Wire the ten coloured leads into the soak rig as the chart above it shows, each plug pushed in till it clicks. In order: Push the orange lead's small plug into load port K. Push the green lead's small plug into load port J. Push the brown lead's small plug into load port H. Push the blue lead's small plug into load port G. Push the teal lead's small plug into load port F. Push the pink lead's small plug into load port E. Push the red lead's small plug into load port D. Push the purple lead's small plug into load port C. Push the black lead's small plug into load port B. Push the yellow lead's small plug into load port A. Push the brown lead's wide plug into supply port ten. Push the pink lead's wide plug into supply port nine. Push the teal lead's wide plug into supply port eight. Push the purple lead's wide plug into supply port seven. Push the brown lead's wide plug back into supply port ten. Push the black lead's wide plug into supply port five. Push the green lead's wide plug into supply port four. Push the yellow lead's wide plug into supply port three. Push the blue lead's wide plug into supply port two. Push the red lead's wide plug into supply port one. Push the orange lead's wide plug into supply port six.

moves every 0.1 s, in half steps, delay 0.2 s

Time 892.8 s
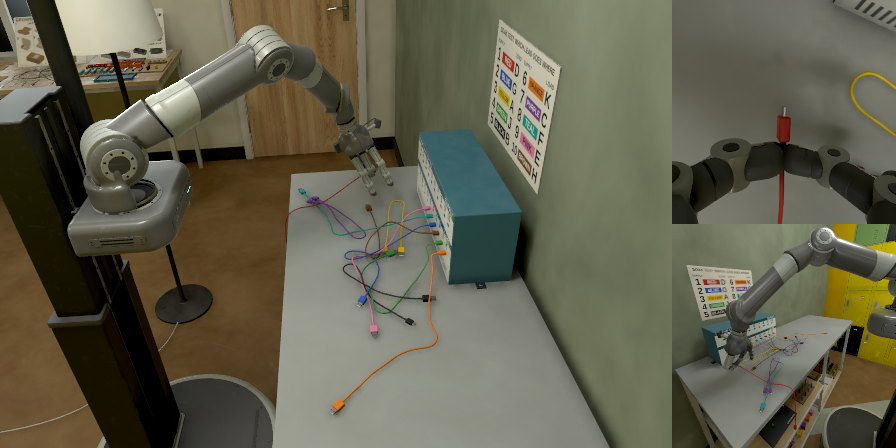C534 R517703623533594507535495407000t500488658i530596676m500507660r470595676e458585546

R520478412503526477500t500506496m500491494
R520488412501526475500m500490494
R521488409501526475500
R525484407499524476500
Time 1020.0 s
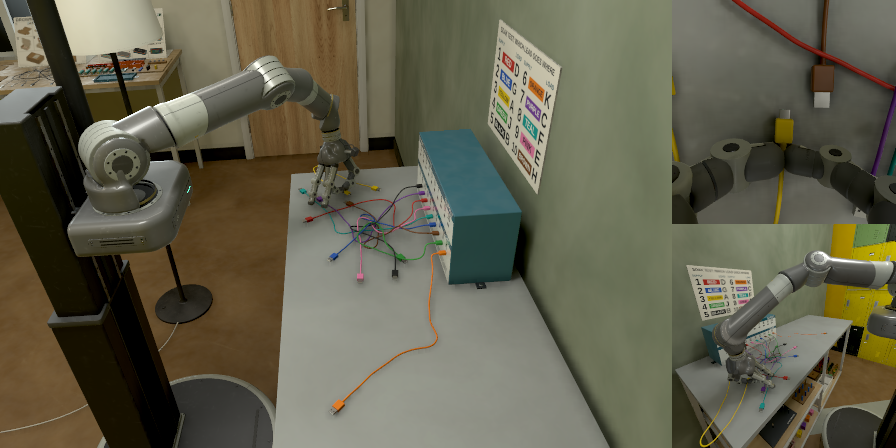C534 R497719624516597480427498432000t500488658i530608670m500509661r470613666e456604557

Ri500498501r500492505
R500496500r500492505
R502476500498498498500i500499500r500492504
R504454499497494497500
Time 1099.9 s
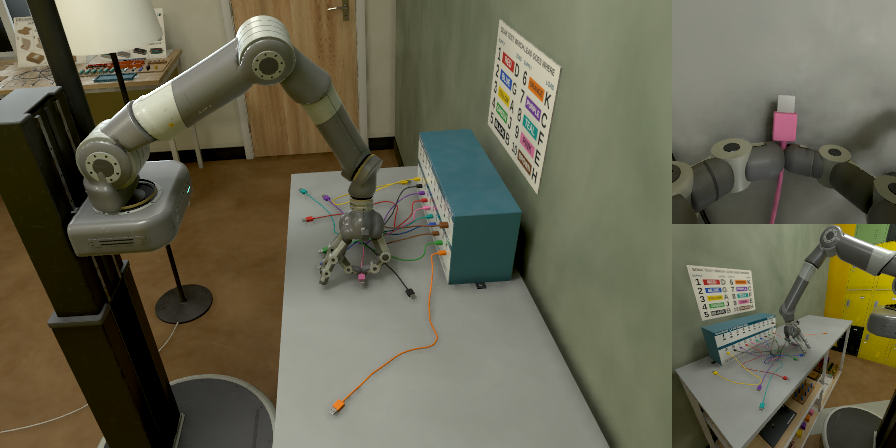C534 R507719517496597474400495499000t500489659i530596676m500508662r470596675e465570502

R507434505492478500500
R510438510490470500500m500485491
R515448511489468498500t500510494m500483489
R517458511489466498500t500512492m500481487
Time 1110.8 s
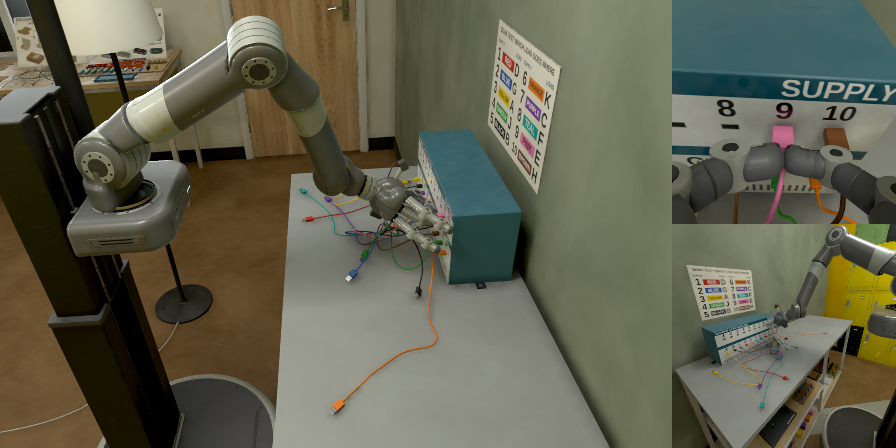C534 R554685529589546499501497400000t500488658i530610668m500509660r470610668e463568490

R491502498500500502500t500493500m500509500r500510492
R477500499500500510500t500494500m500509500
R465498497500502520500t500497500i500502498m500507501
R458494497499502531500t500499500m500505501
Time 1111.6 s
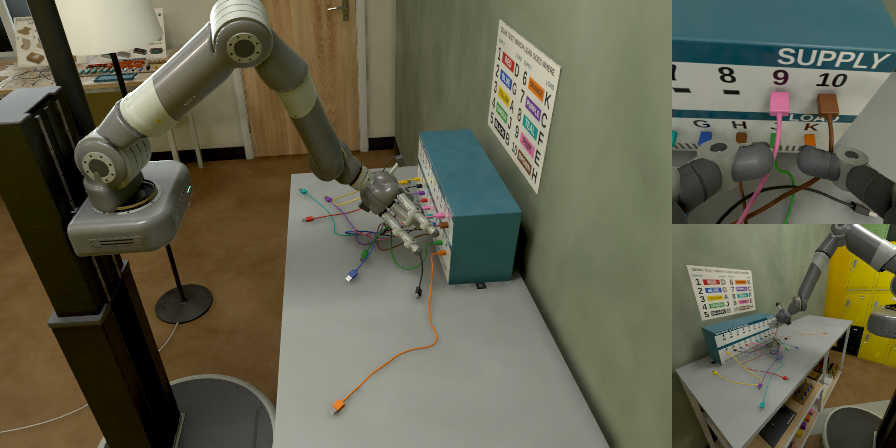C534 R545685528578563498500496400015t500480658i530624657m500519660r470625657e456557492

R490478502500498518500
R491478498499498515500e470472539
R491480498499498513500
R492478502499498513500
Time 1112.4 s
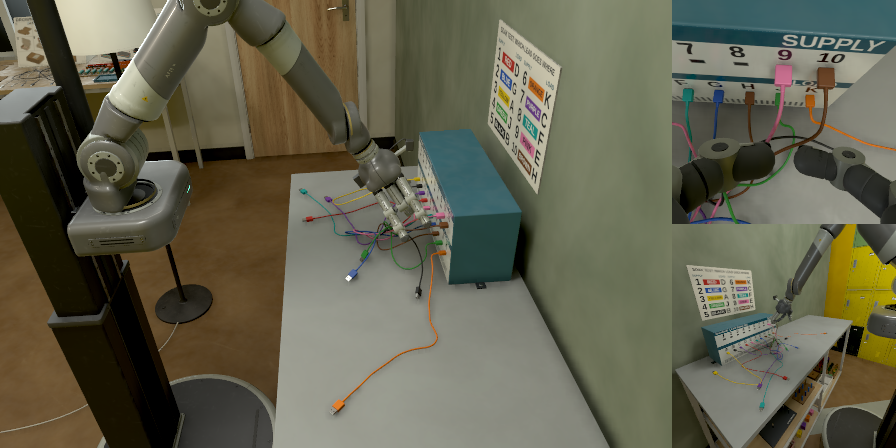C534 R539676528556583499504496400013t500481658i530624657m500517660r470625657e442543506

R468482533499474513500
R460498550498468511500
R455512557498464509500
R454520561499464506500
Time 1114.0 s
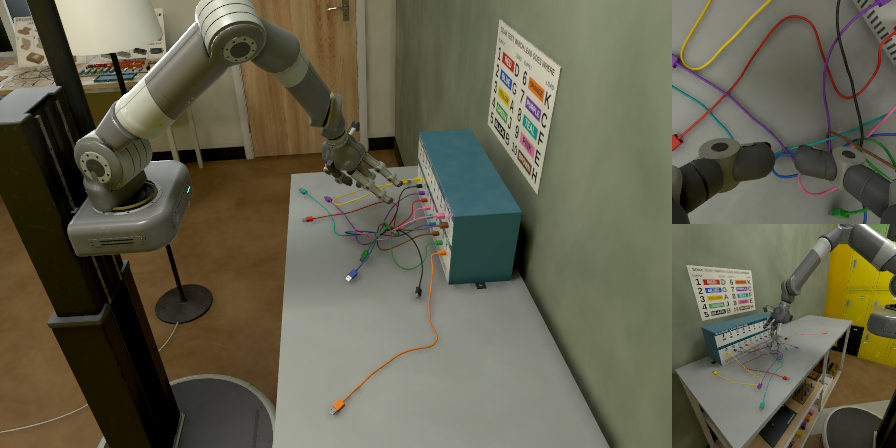C534 R504685573522593531586497449012t500481657i530624657m500517660r470625657e454556486

R459524556497464503500
R459524558497464503500
R460522560498464500500
R460522560498466500500
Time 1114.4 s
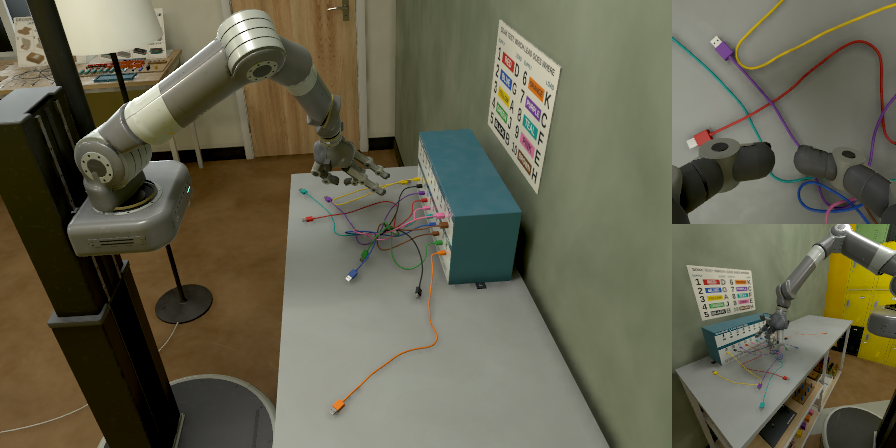C534 R495691586511594532597497475012t500481657i530624657m500517660r470625657e462566489

R458524560496466501500
R456524563496464501500
R456524563496464499500
R456526563496464499500
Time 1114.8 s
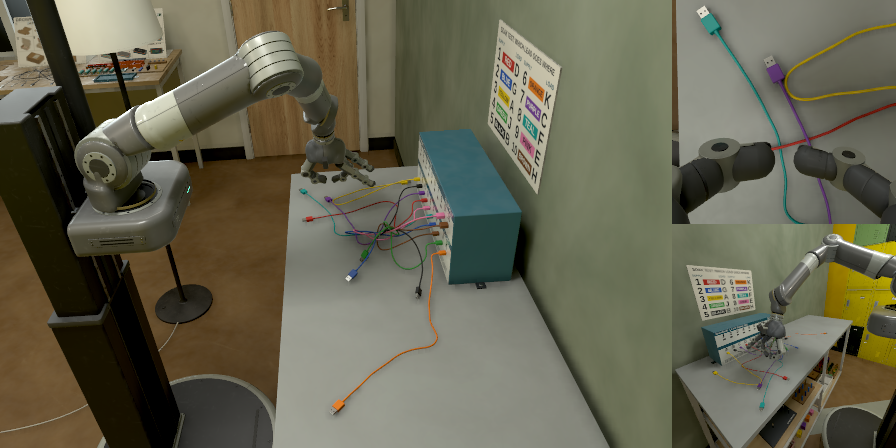C534 R485696600501595531600498503012t500481657i530624657m500517660r470625657e468577497

R458532560496464499500
R459540558498466498500
R465546548498470498500
R475550536498474498500
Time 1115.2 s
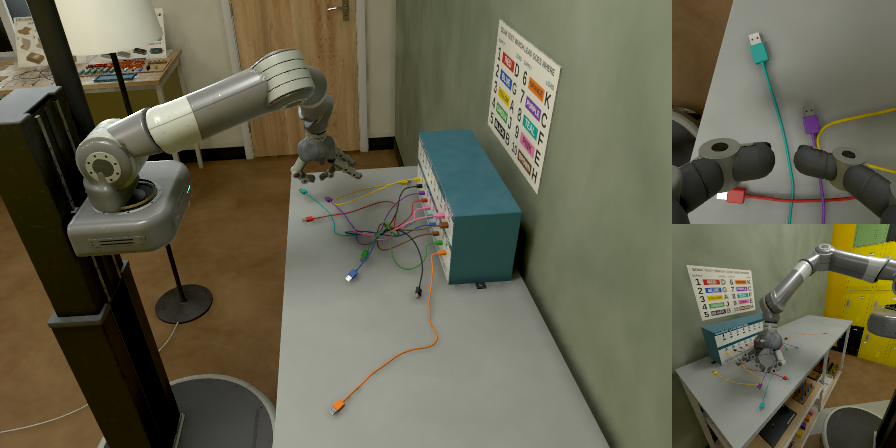C534 R477701612494596528596498528012t500481657i530624657m500517660r470625657e472588509

R485550524498480498500
R492544512500486498500
R497528505502492500500
hold
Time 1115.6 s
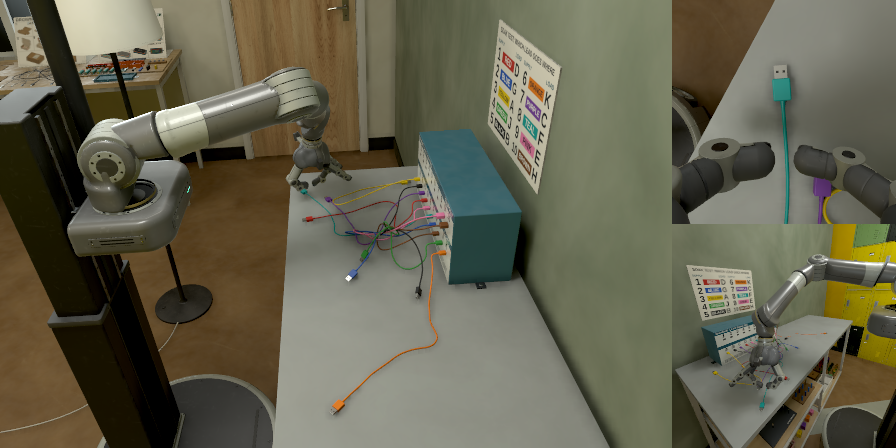C534 R470713622488597523587499550012t500481657i530624657m500517660r470625657e473600519

hold
hold
hold
hold
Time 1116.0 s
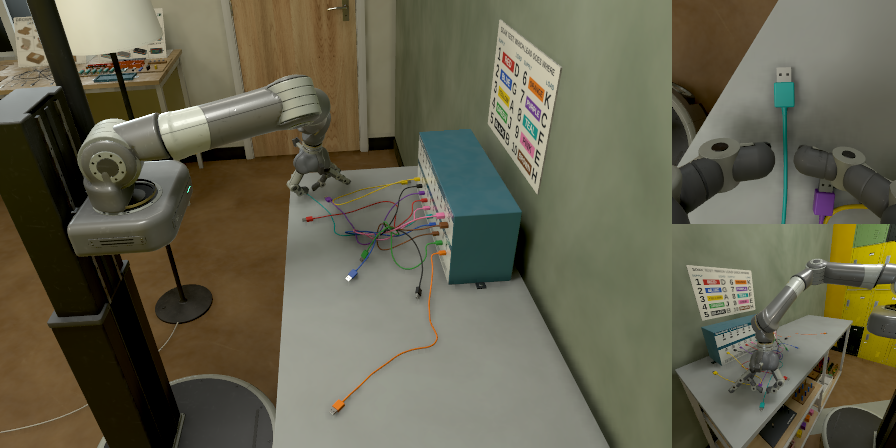C534 R469717623488597523585498553012t500481657i530624657m500517660r470625657e474603520

hold
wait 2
R494512518500492500500t500499500
R487524534500486500500t500502499i500498502m500495498r500498501
R487526527t500502500i500501500m500497500r500499500
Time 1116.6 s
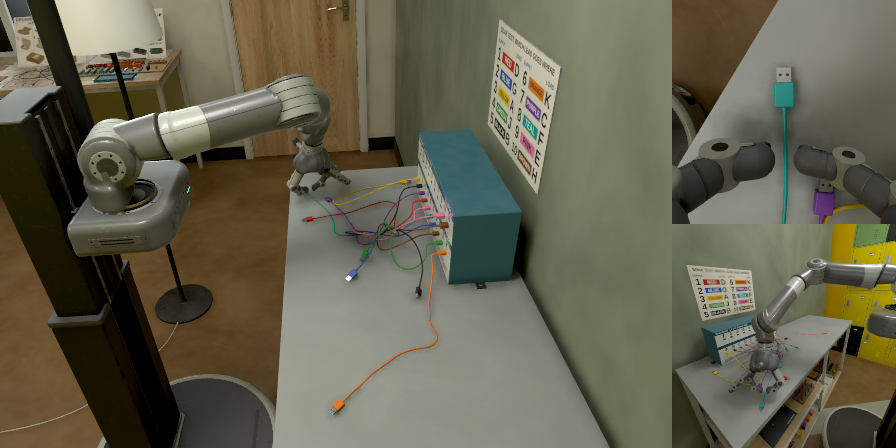C534 R469717623488597523584498554012t500481657i530624657m500517660r470625657e474603520

R492520512500498498500t500503498i500498502m500494497r500499501
R497514503t500502501i500500499m500500501r500502499
R498510500500500500500t500502499i500499501m500496498r500499501
R500506500t500500501i500503498m500502502r500500499
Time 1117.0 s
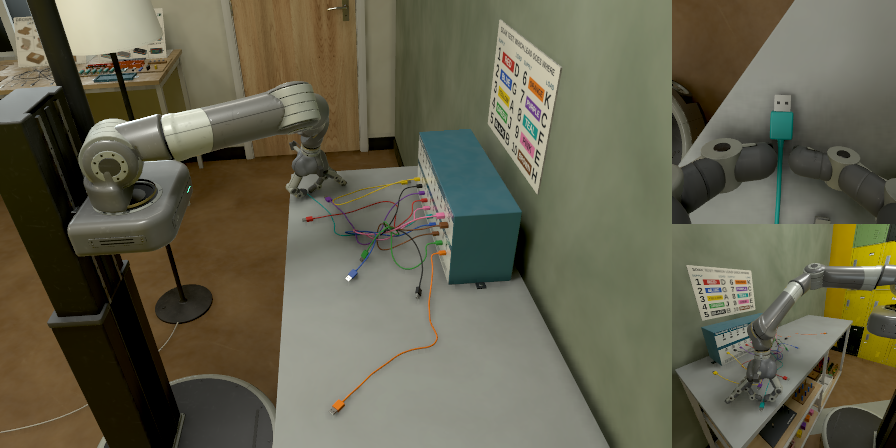C534 R467722628487597522581498559006t500483657i530623658m500513658r470624657e473608526

Ri500505496r500498502
R500504498t500504501i500503497m500497502r500501499
hold
Rt500504501m500495500
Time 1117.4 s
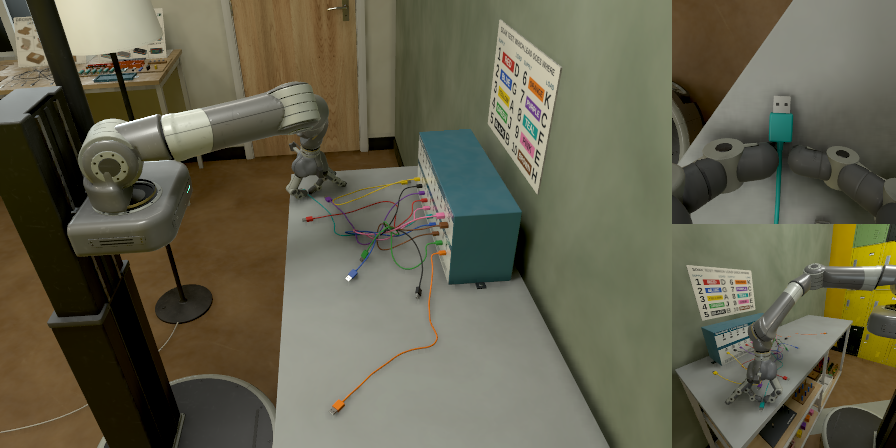C534 R467723628487597522581497558006t500484657i530624658m500513660r470624658e473609526

Rt500504500m500495500
Rt500504500m500495500
Rt500499500m500499499
Rt500505497i500496503m500490494r500499501
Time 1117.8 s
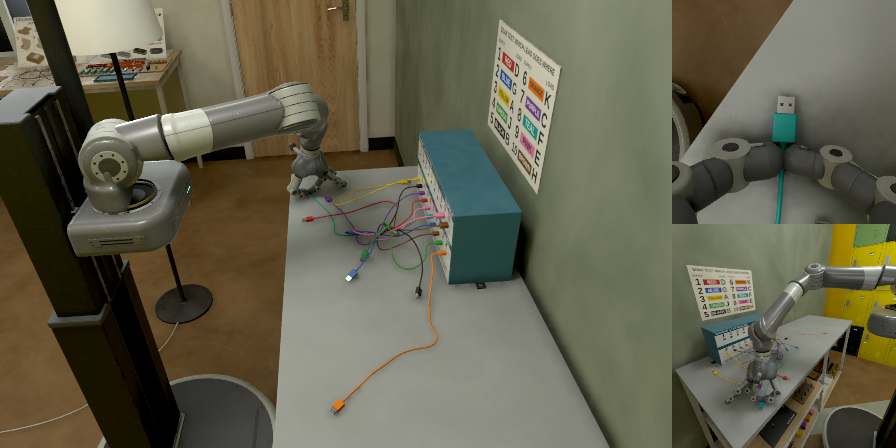C534 R467723628487597522581497559000t500488658i530625657m500509661r470624658e473609526

Rt500511493i500493506m500481488r500496504
Rt500515490i500493506m500475482r500492507
Ri500492506r500490508
R500500500i500492506m500476482
R498494498i500492506
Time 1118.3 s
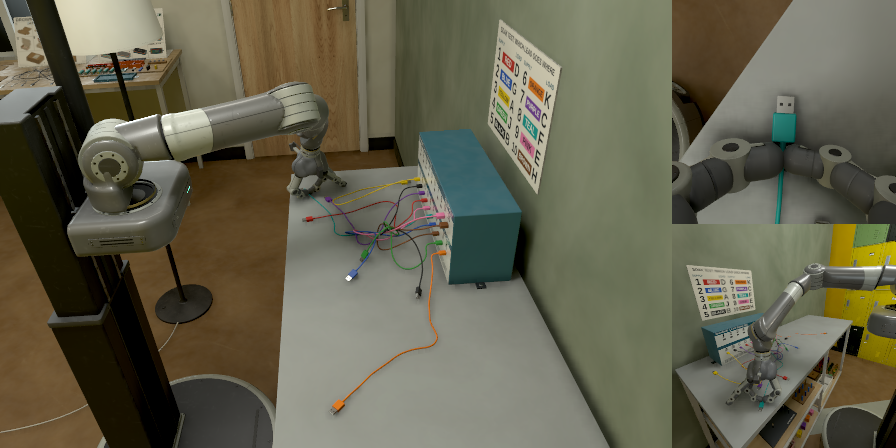C534 R467723628487597522581497559000t500488658i530619661m500508661r470623658e473609526

R498486498i500492505
R498478498i500492505r500492506
R500480498t500514491i500492505m500477484r500492506
R500490500t500511493i500492505m500482488r500492505
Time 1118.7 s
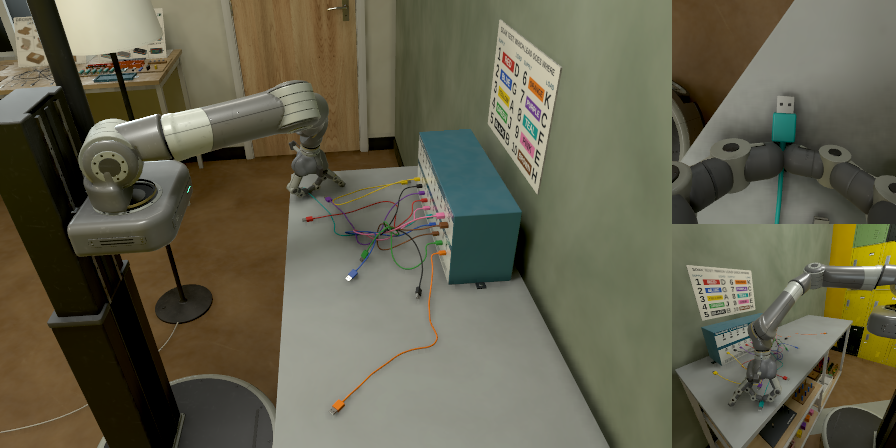C534 R467721628487597522581497558000t500488658i530610669m500508661r470617664e473608526

Rt500507496i500491504m500487493r500492505
Ri500494503m500487492r500492505
Ri500496502r500493504
R502486498500504500500i500497501
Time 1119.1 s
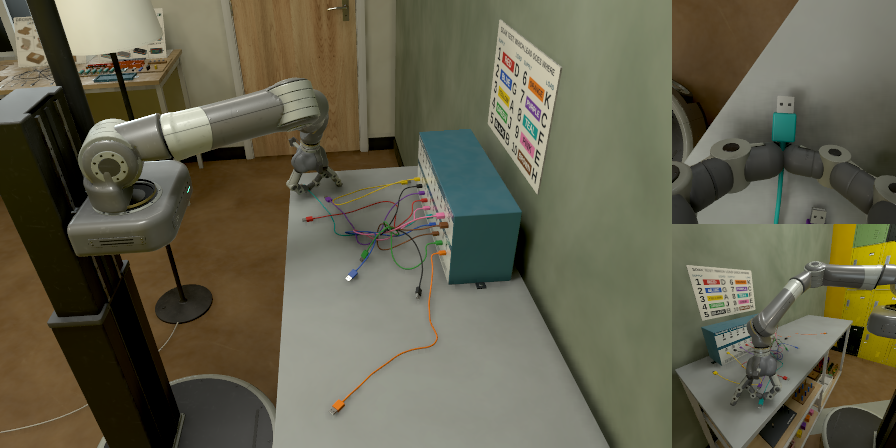C534 R467719628486597522581498558000t500488658i530599674m500508661r470607671e473607525

R503464495502510502500t500508495m500486491r500497501
R507442486505518503500m500487492r500497501
R517428474505526503500r500497501
R526424462507532503500r500496502
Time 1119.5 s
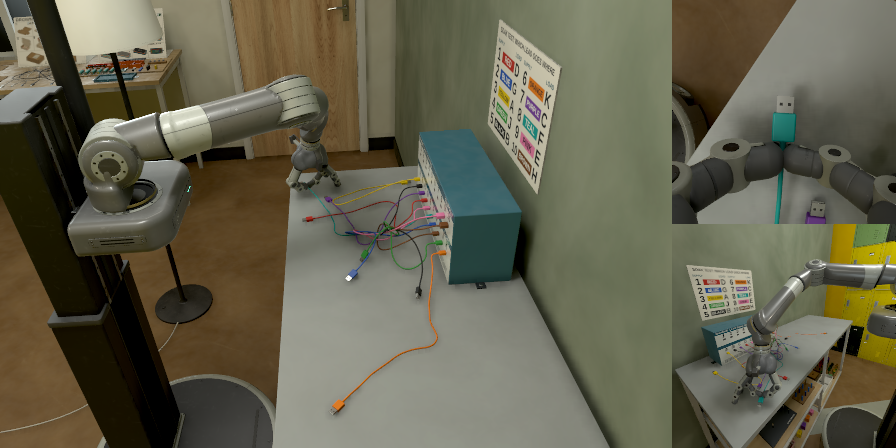C534 R467715628487596523583498555000t500488658i530594677m500508661r470600674e473604524

R531424452507536503500t500509494i500501500m500485490r500496501
R533430446507536503500t500511493m500483488
R537436443507536503500t500512493m500480487r500499500
R539442443507536503500t500513491m500478485
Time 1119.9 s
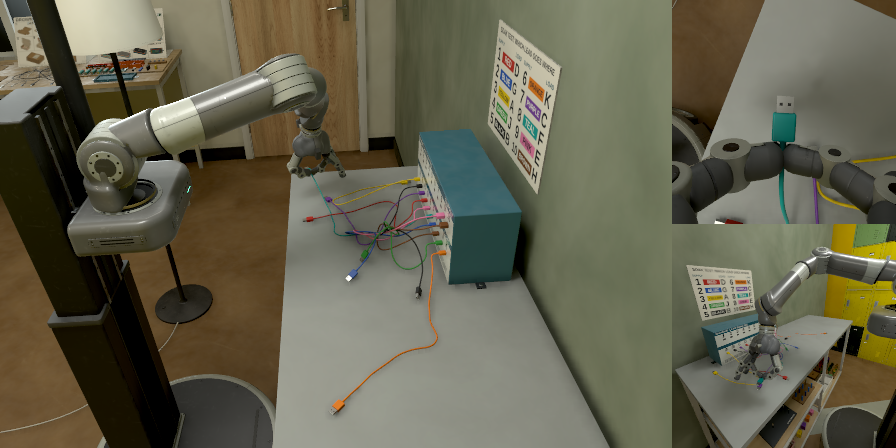C534 R472699620492595530594497534000t500488658i530594676m500508661r470596676e472588511

R539446443508536500500t500515490m500476483e469432441
R537450443508536500500m500475482e462432449
R537456443506536501500t500516490
R537462443506536499500
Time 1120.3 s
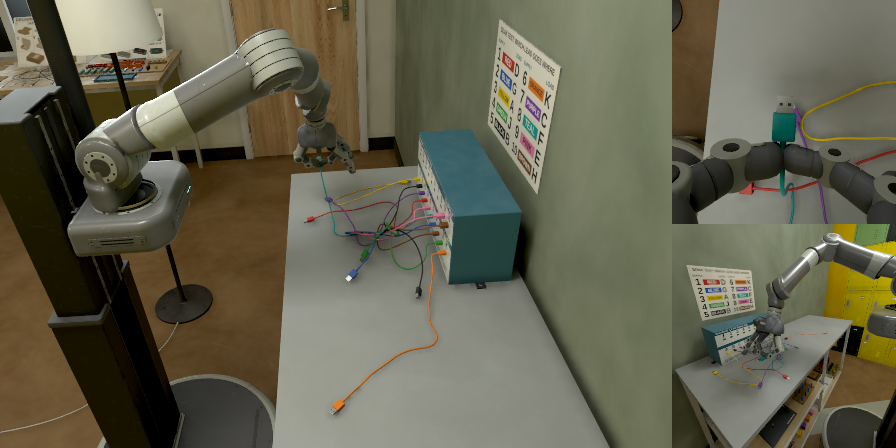C534 R481685607501593537600497506000t500488658i530595676m500508661r470595676e466573497

R537464445508536498500
R536468447508536498500
R534472448507536496500
R534474448505536495500
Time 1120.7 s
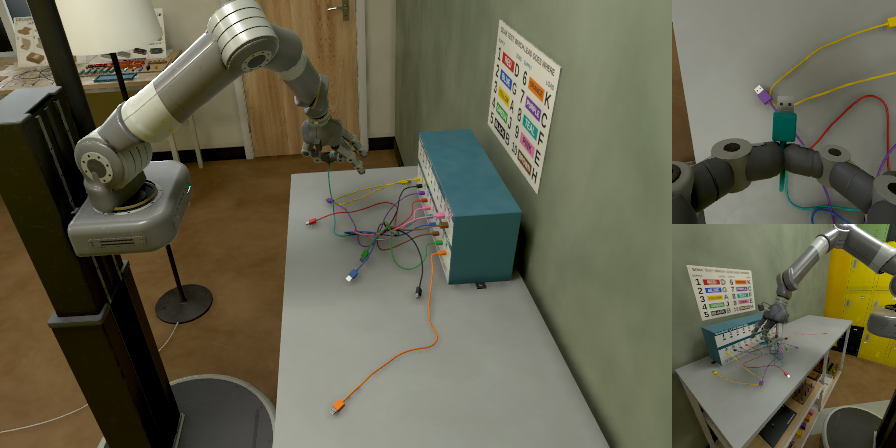C534 R489676595513590541597496477000t500489659i530595676m500508662r470595676e457559488

R532476450505536495500
R532480450505536495500
R532484450505536495500
R531488452505534495500
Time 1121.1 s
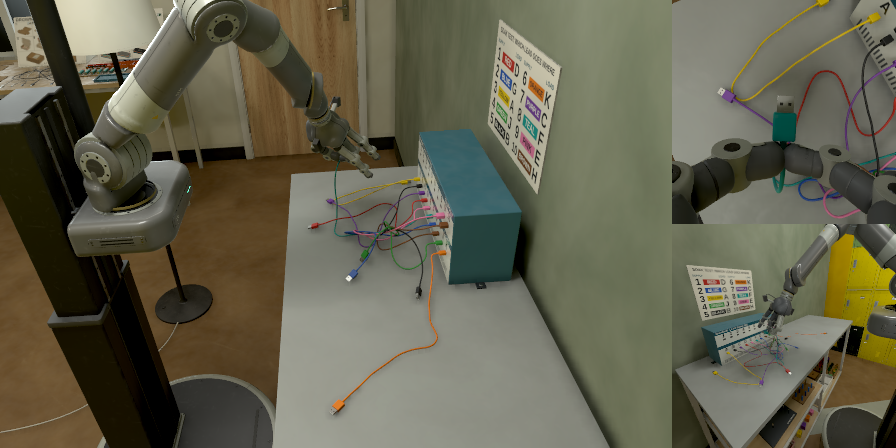C534 R497670583527588540587496451000t500489659i530595676m500508662r470595676e444546489

R530488457503532495500
R528490459503528495500e458472550
R526492462503526493500e469482535
R523496464501524496500e488492511
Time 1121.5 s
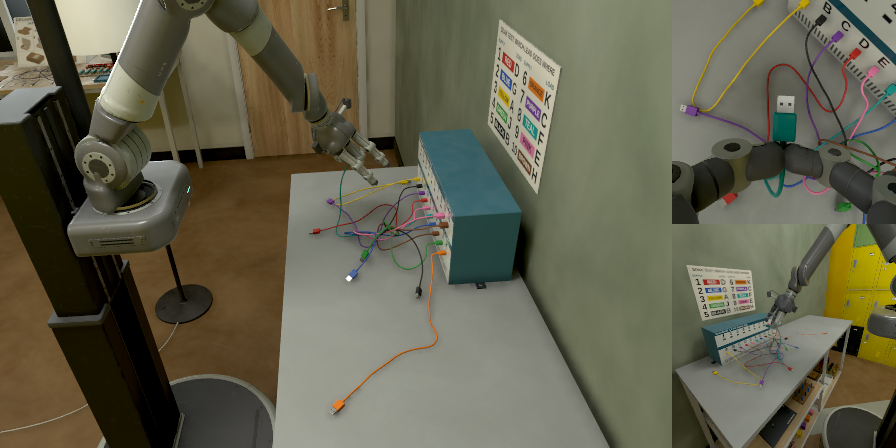C534 R504667573540585534571495429000t500489659i530595676m500508662r470595676e433536498

R523498464501524496500i500499500m500475482r500499501
R528500457501528494500t500512492i500498500m500479486r500498501
R534504450503532493500m500480487
R541510442503536493500t500508495i500498501m500486491r500498501
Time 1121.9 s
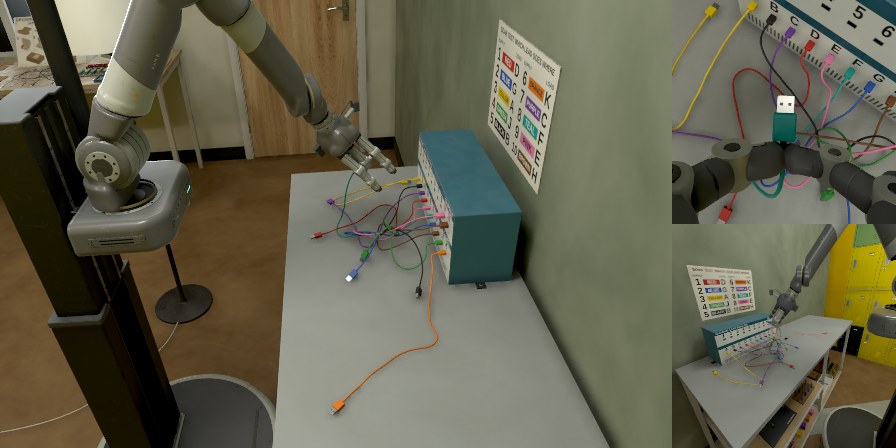C534 R510666564549583528556495417000t500489659i530594676m500508662r470595676e429534502

R544516439502538491500i500500501
R549522440502538491500t500509494i500501500m500485490r500501500
R551526442500538492500t500510493m500482488
R555532451498536492500t500512492i500501499m500480487
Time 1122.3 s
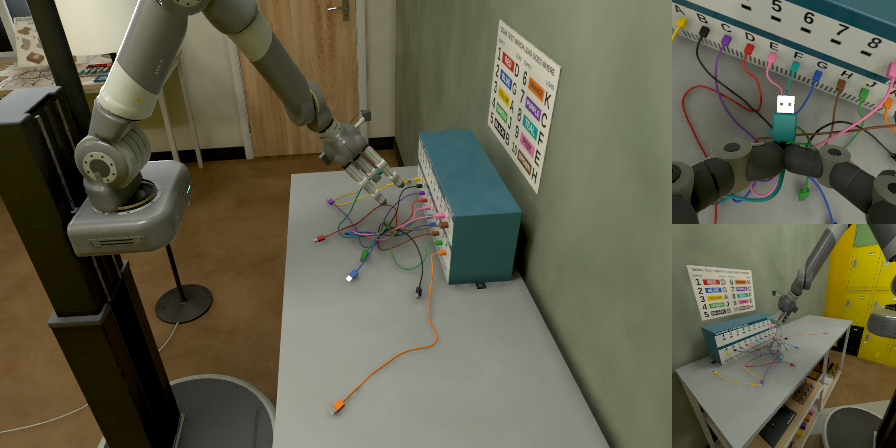C534 R519668552559579515532494406000t500489659i530593677m500508662r470593677e434537498

R562540466498536492500t500513491m500478485
R564544482498530492500t500515490m500476483
R558544496499520494500t500516489i500501500m500474481
R549540502499514496500
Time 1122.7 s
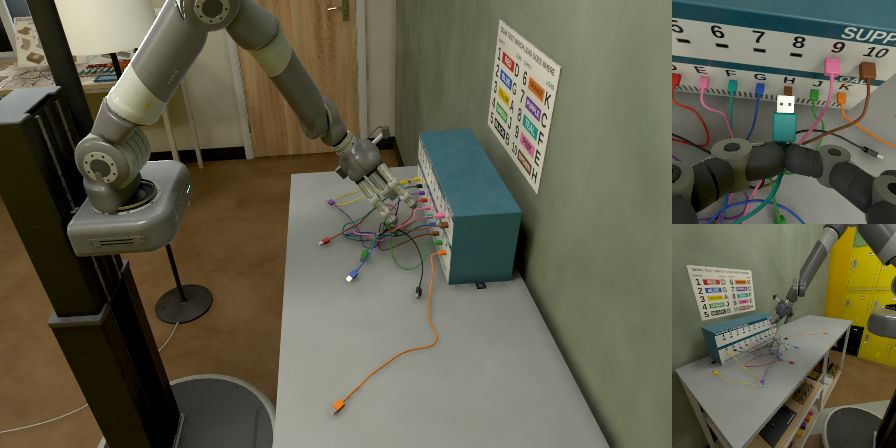C534 R532675541565576498504494400000t500489659i530594676m500508662r470594677e444545499

R540534504500508498500
R523522503500504498500
R508510500
Rt500515490i500499500m500476483
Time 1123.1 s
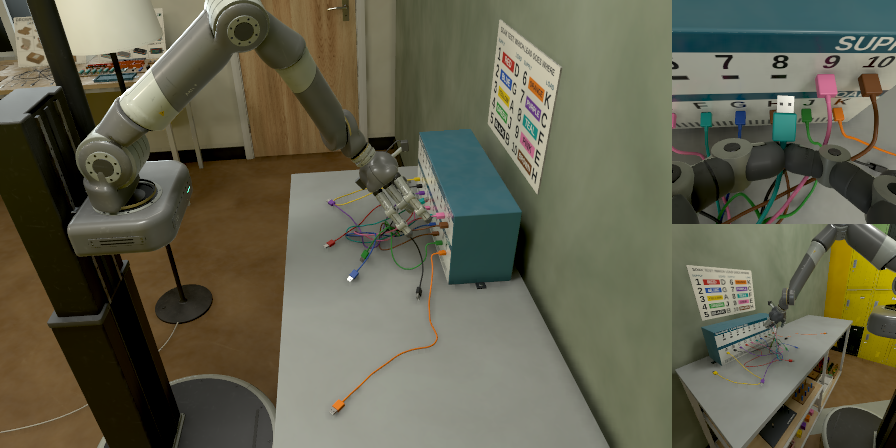C534 R543684540566574490493493401000t500489659i530595676m500508662r470594677e455555503

Rt500511493i500497501m500481488r500498501
R500500500t500508495i500497501m500486491r500497501
Rt500507495i500499500m500487492r500499500
R506504499t500506496m500490494
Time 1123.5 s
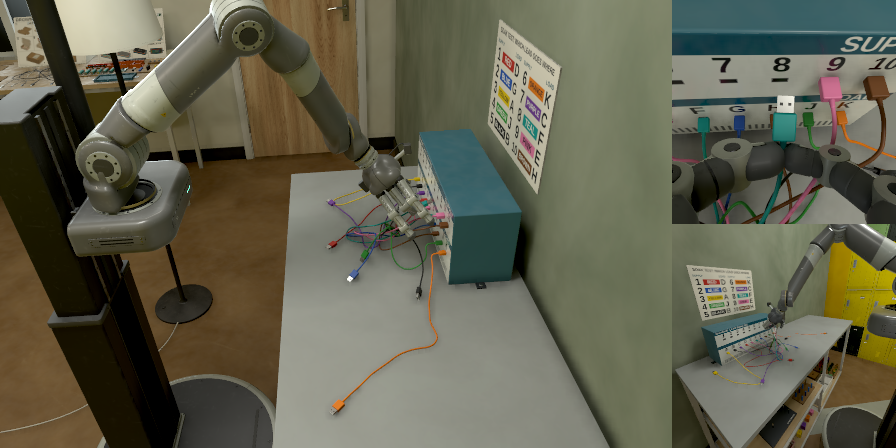C534 R544685540567574489492493401000t500489659i530593677m500508662r470594677e456557504

R512508497t500505497i500502499m500491495r500502499
R514510499t500504497i500504499m500493495r500504498
R514510499i500507497m500493496r500507497
R512508497t500503498i500509496m500494497r500510495
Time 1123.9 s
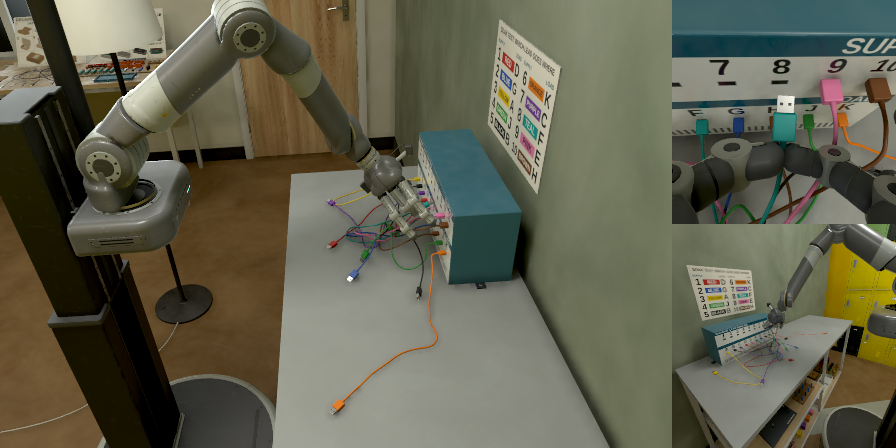C534 R546686540567574489492493401000t500488659i530592677m500508662r470593677e457558504

R512508497i500510495r500511495
R510506498i500509495r500509495
R506504501i500507496r500506496
R504502499
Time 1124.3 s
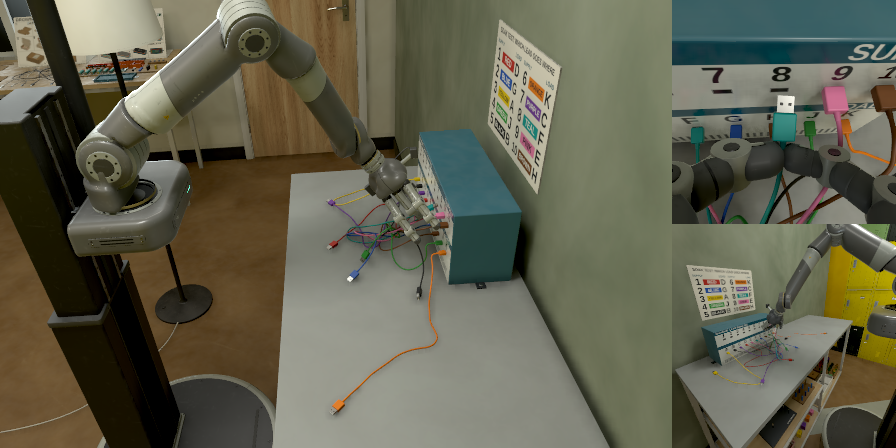C534 R549688539567574489492493401000t500488659i530602673m500508662r470603672e458560504

hold
Ri500502499r500502499
hold
R500500502
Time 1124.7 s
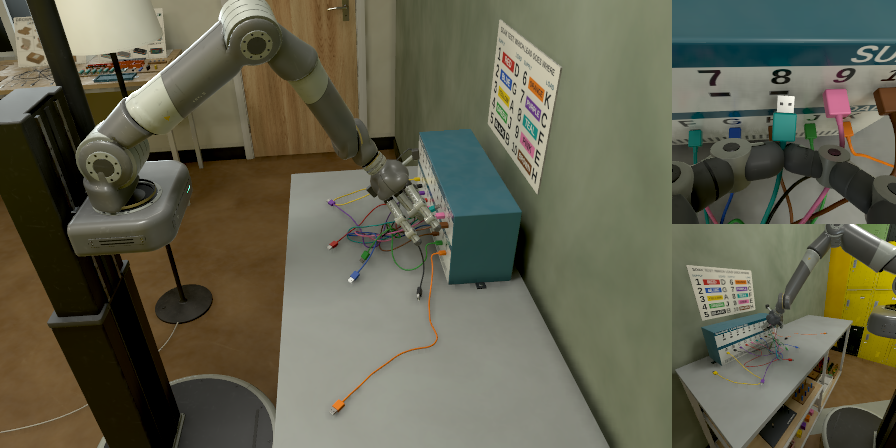C534 R549689539567574489492493401000t500488659i530609669m500508662r470608669e459561504

R503500503
R505502505
R505506505
R503508503
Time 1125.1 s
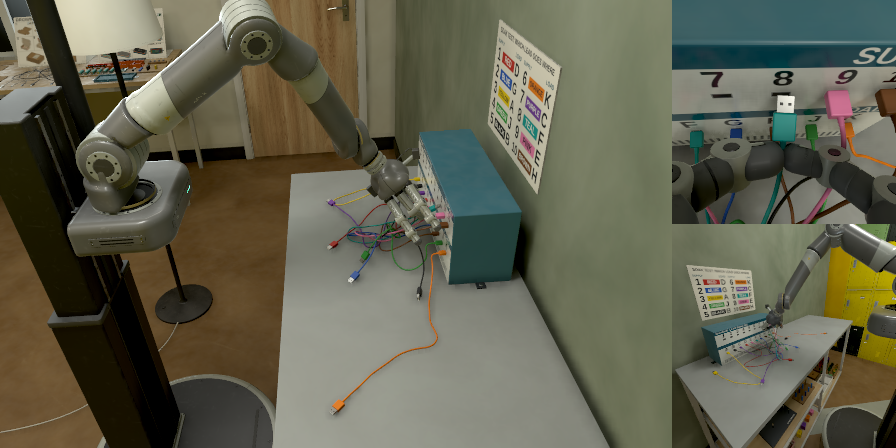C534 R550689540567574489492493401000t500488659i530610668m500508662r470610668e459561504

R503508503e507510494
R505506503
hold
R504498499
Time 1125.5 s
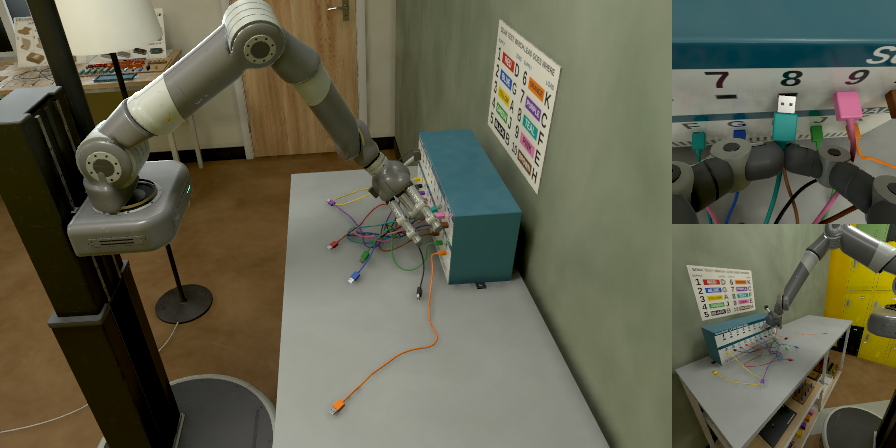C534 R551691541567574489492493401000t500488659i530610668m500508662r470610668e460563504

R506496499
R505496497
R503494495500496490500
R501492496500494480500
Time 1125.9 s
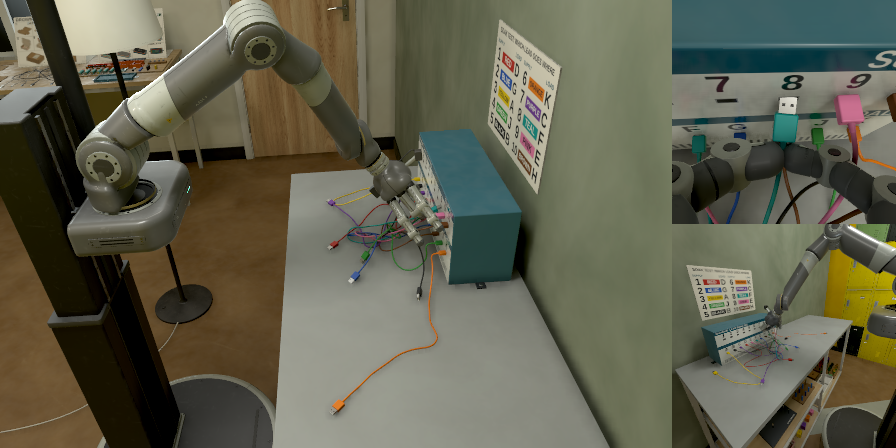C534 R551691541567574489492493401000t500488659i530610668m500508662r470610668e461563504

R501490496501494477500
R501490496503492477500
R503488495503492475500
R505488495501494475500
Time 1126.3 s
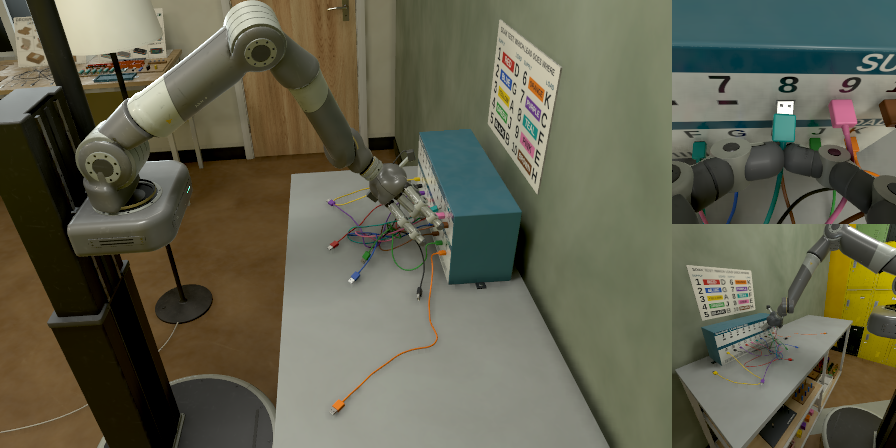C534 R551689540576564493495494400000t500488659i530610668m500508662r470610668e461564502

R509486496501494475500
R512486497501492477500
R508492498501494485500
R506496499501498494500
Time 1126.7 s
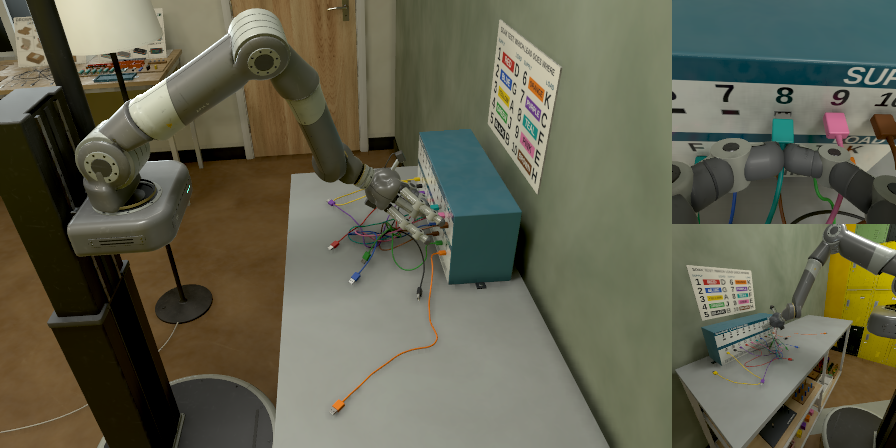C534 R552686540587550498499496400000t500488659i530610668m500508662r470610668e463567499

hold
hold
hold
hold
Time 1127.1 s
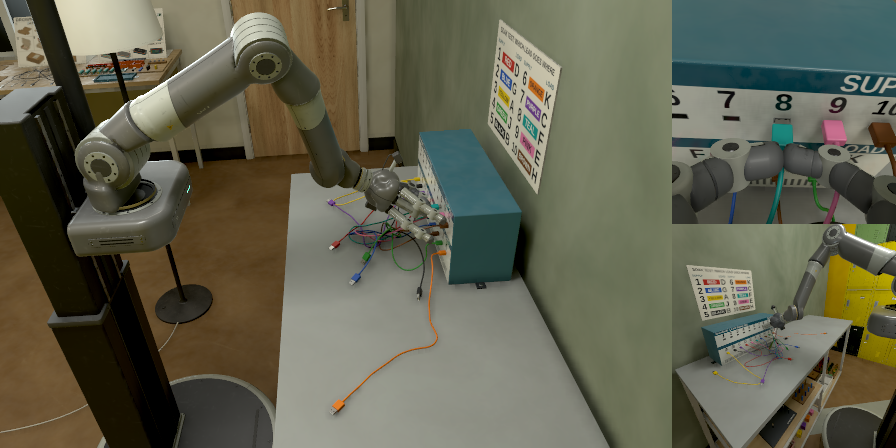C534 R552685540589546499501496400000t500488659i530610668m500508661r470610668e464568498

R508500500
R510500500
R512500499
R516500499
